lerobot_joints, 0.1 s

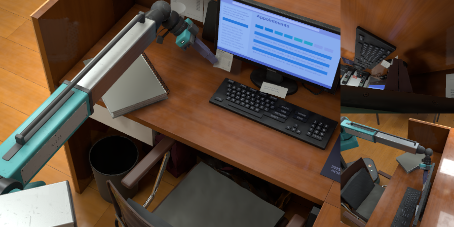R joints 44 87 370 -47 -79 71, 590 -782 82, -39 -63 -68, 91 -37 -17, 0. Torso joints 548. Camera -840 -265 1542, 63 -15 -76, -25 -97 -1
{"j1.pos": 43.6, "j2.pos": 86.6, "j3.pos": 370.4, "j4.pos": -47.3, "j5.pos": -78.8, "j6.pos": 70.9, "grip.pos": 0, "t1.pos": 547.5}

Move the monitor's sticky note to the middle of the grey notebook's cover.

{"j1.pos": 43.0, "j2.pos": 87.2, "j3.pos": 351.5, "j4.pos": -47.0, "j5.pos": -80.9, "j6.pos": 67.0, "grip.pos": 0, "t1.pos": 547.6}
